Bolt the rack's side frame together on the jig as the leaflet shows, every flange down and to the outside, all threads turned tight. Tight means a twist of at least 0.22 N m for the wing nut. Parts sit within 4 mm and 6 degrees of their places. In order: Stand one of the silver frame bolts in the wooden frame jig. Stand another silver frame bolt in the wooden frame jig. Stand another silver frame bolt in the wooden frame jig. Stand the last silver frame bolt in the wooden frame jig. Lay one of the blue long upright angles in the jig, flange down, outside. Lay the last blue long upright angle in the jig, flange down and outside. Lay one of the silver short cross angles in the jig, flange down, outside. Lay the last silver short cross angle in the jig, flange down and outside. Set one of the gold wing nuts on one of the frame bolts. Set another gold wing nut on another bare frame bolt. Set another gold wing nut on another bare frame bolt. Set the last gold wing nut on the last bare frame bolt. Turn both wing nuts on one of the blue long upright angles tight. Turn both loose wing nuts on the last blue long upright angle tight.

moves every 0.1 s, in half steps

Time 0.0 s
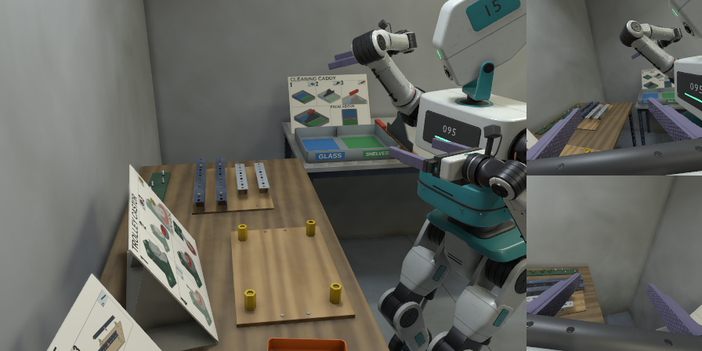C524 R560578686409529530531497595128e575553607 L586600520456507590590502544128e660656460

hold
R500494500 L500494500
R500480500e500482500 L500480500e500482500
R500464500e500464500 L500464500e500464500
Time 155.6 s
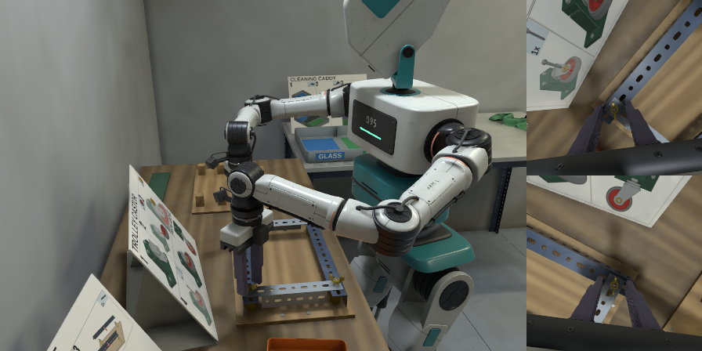C524 R479664541500600500458500591042e491603615 L486663467500600500559500581042e554608438

R500500500500500498460 L500500500500500500460
R500500500500500500468 L500500500
hold
L500500500500500500479
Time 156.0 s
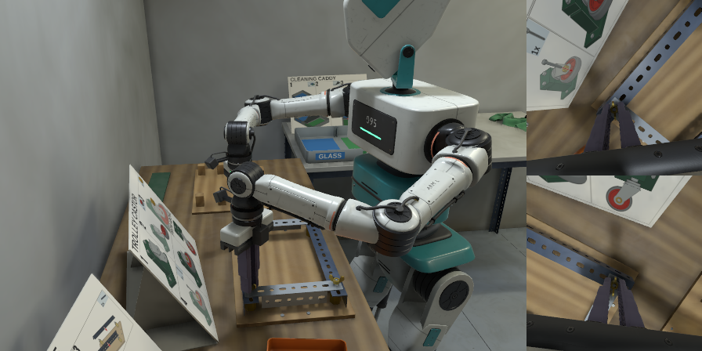C524 R479664541500600500458500591014e491603615 L486663467500600500558500581014e554608438

hold
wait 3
R500500500500530500500 L500500500500544500500
R500500500500560500500 L500500500500588500500
R500500500500570500500 L500502498500604500500
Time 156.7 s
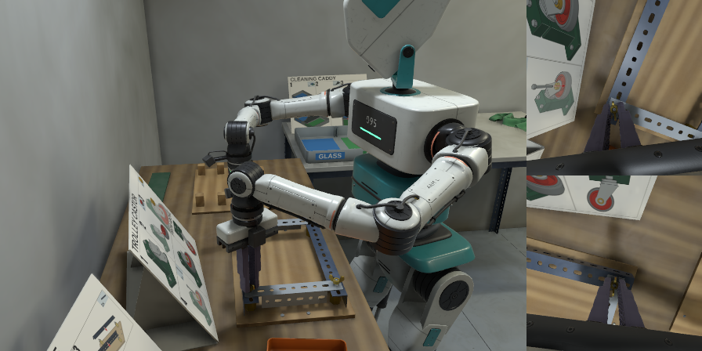C524 R479664541500600500485500599014e492604615 L486663467500600500587500550014e554608437

R500500500500570500500 L500502498500604500500
R500500500500572500500 L500502500500604500500
R500502500500572500500 L500502500500604500500
R500502498500570500500 L500502500500604500500
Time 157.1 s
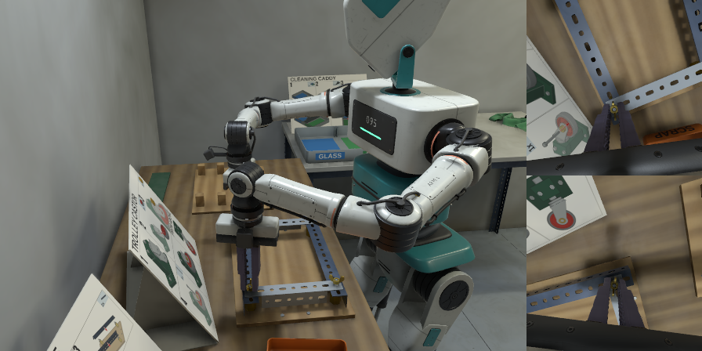C524 R479664541500600499538500592014e492605615 L485663467500600500597500474014e554606437

R500502498500570500500 L500502500500604500500
R500502498500572500500 L500502500500604500500
R500502498500572500500 L500502500500604500500
R500502498500570500500 L500502500498604500500
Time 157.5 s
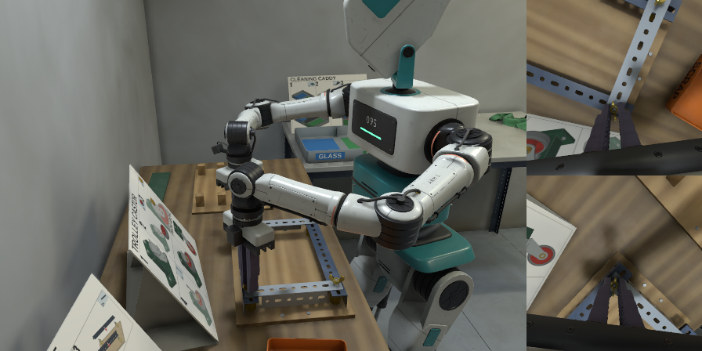C524 R479664541500600500580500560014e492606615 L485663467500600500550501414014e554604436

R500502498500570500500 L500502498498604500500
R500502498500572500500 L500502498500604500500
R500502498500566500529 L500502498500596500529
R498502498500540500500 L500502498500560500500
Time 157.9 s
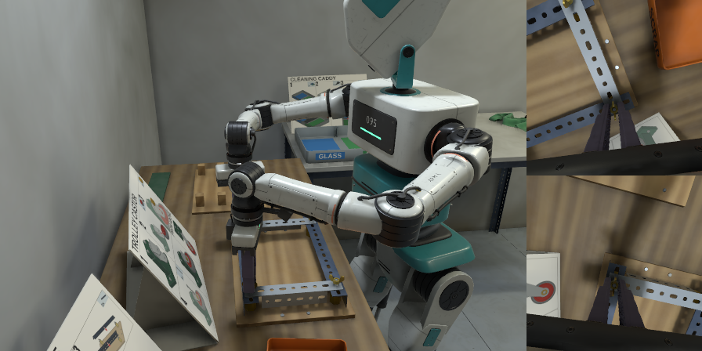C524 R479664541500600500599500515014e492607614 L486663467500600500481500402014e554603436

R498502498498514500500 L500502498500522500500
hold
R500502500500500500500 L500502500
hold
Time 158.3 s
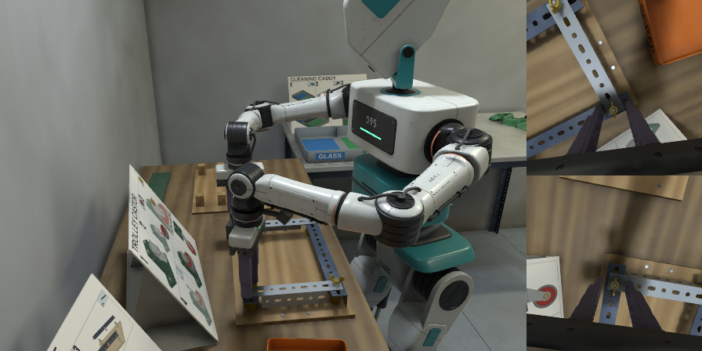C524 R479664541500600500599500512043e492608614 L486664466500600501477500403043e554603436

R500500502500492500500 L500500502498492500500
R500500500500450500500 L500500500500450500500
R500500500500406500500 L500500500500406500500
R500500500500386500500 L500500498500386500500
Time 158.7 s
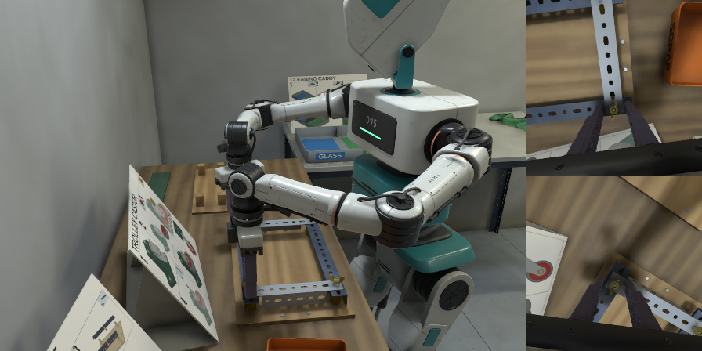C524 R479664541500600500583500556043e492607614 L486664466500600500524500403043e554603436

R500500500500382500500 L500500500500382500500
R500500500500380500500 L500500500502380500500
R500500500500380500500 L500500500502382500500
R500500500500382500500 L500500500500382500500
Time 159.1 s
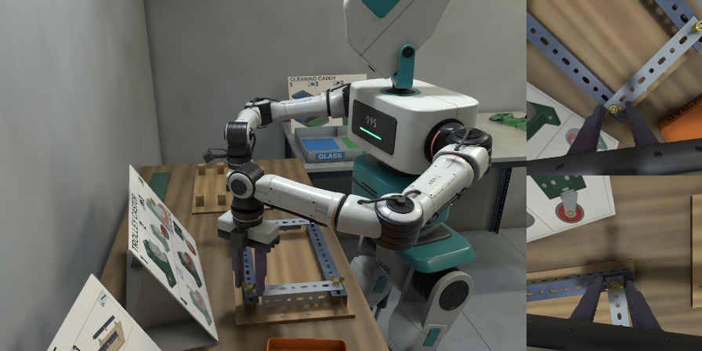C524 R479664541500600500508500600043e492605615 L486664466500600500591500458043e554604436

R500500500500382500500 L500500502500382500500e498514504
R500500500498382500500 L500500502500382500500
R500500500498382500500 L500500500500382500500
R500500500500382500500 L500500500500380500500
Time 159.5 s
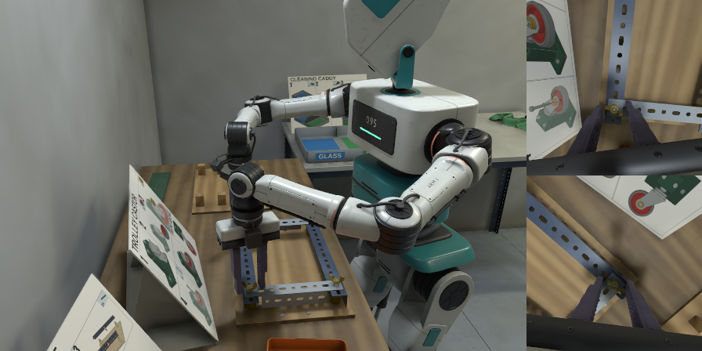C524 R479664541500600500427500569043e492604615 L486664466500600500590500544043e554607437

R500500500500380500500 L500500500500380500500
R500500500500380500500 L500500500500382500500
R500500500500382500500 L498500500500382500500
R500500500500382500500 L500500500500382500500
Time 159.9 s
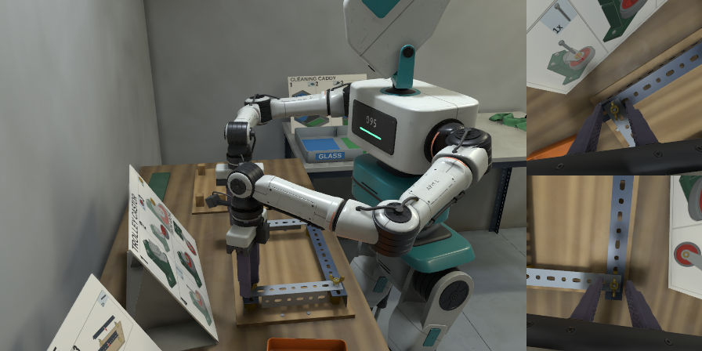C524 R479664541500600500401500486043e491602615 L485664467500600500521500598043e554609438

R500500500500382500500 L500500500500382500500
R500498500500382500500 L500500500500382500500
R500498500500382500500 L500500500500382500500e501518506
R500500500500382500500 L500500500500380500500e500508502
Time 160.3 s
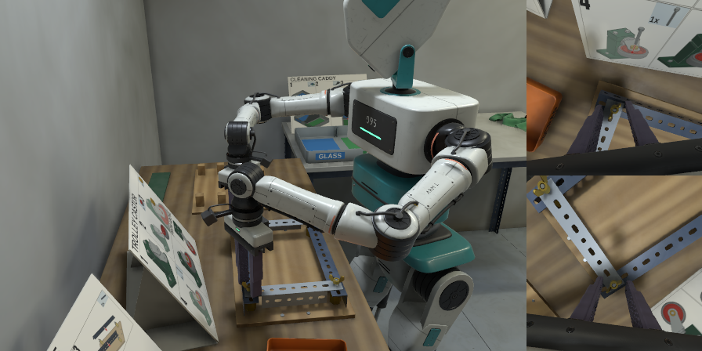C524 R479664541500600500449500414043e491601615 L486664467500600501437500578043e554612439

R500502500500380500500 L500500500500380500500
R500500500500380500500 L500500498498382500500
R500500500500382500500 L500502500500382500500e500500500
R500500500500382500500 L500500502500382500500e500488496
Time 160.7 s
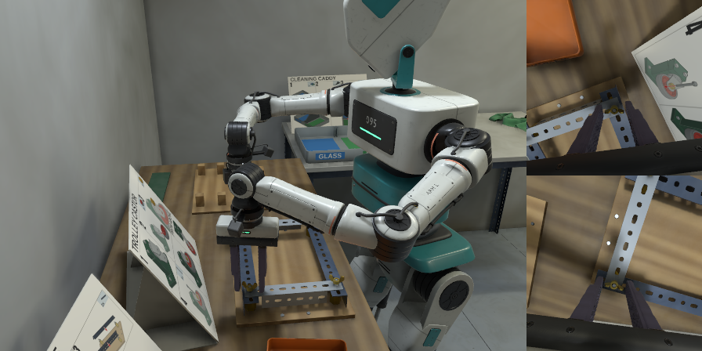C524 R479664541500600500535500406043e491600615 L486664466500600500400500499043e554612439

R500500500500382500500 L500498500500382500500
R498500500500382500500 L500500500500382500500
R498500500500390500460 L500500500500390500460
R500500500500430500460 L500500500500430500460
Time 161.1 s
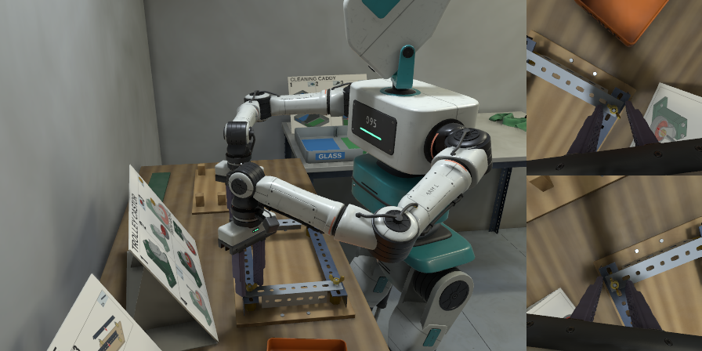C524 R478664541500600500593499462043e491599615 L485664466499600500432499426043e554613439

R502500500500476500460 L500500500502476500460
hold
R500500500500500500460 L500500500500500500476
R500500500500500500480
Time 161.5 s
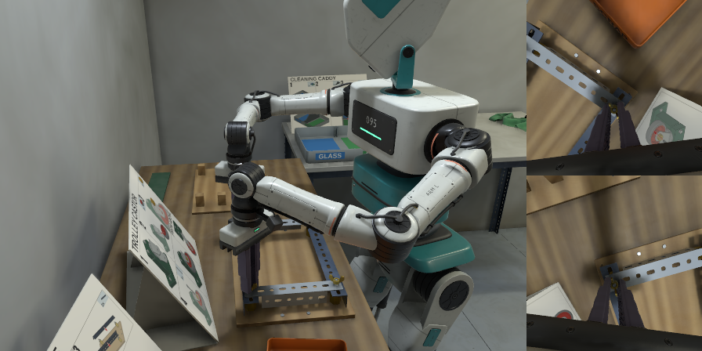C524 R479664541500600500594499467014e491599615 L486664467500600500436500423014e554613439

hold
hold
R500500500500550500500e500496502 L500502500500550500500
R498500500500600500500 L500502500500600500500
R500500500500616500500 L500502500500616500500
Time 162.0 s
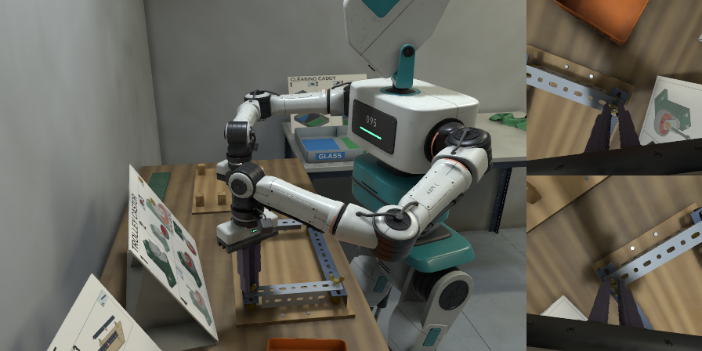C524 R479664541500600499576500435014e491599615 L486664467500600500413500452014e554612439

R500500500500618500500 L500502500500618500500
R500500500500618500500 L500502500500620500500
R500500498500620500500 L500502500498620500500
R500500498500620498500 L500502500498618500500
